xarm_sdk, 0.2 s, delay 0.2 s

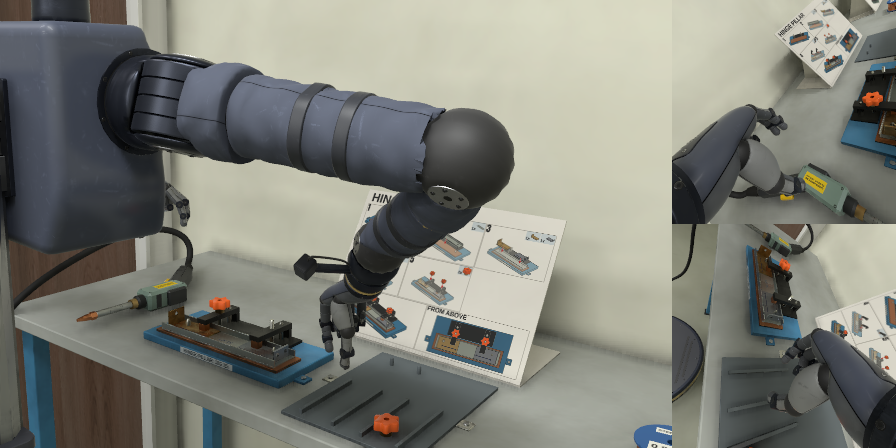R 342 -232 90, 0 1 -100, 46 89 1, 29, tips 15 16 124, 15 77 126, 6 43 75, -10 41 66, -21 39 60. L 448 348 169, 10 -27 -96, -78 57 -24, 74, tips 15 -2 125, 23 -91 125, 7 -91 125, -10 -40 66, -22 -39 59. Base. Camera -451 -894 535, 74 63 -23, 65 -76 3
right.set_servo_cartesian([342.5, -232.1, 90.3, 179.5, 0.0, 152.6])
right.set_gripper_position(257)
right.move_thumb(14.6, 16.1, 124.2)
right.move_index(15.4, 77.0, 125.7)
right.move_middle(6.3, 43.2, 74.5)
right.move_ring(-9.8, 40.6, 66.1)
right.move_little(-21.5, 38.9, 59.8)
left.set_servo_cartesian([447.9, 347.5, 169.0, -165.7, -8.7, -128.2])
left.set_gripper_position(655)
left.move_thumb(15.3, -2.1, 124.8)
left.move_index(23.3, -91.4, 125.0)
left.move_middle(6.6, -90.7, 124.9)
left.move_ring(-10.2, -40.0, 65.9)
left.move_little(-21.7, -39.1, 59.1)
base.move(0.0, 0.0, 0.0)

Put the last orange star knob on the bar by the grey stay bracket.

right.set_servo_cartesian([323.9, -326.4, 82.5, 179.9, 0.1, 154.5])
right.set_gripper_position(258)
right.move_index(15.6, 77.2, 125.7)
right.move_middle(6.4, 43.2, 74.6)
right.move_ring(-9.8, 40.6, 65.7)
right.move_little(-21.5, 38.9, 59.7)
left.set_servo_cartesian([447.9, 347.8, 169.0, -165.7, -8.6, -128.2])
left.set_gripper_position(657)
left.move_thumb(15.4, -2.2, 124.8)
left.move_middle(6.6, -91.7, 124.8)
left.move_ring(-10.2, -40.0, 65.3)
left.move_little(-21.4, -39.0, 58.7)
base.move(-0.1, 0.0, 0.0)
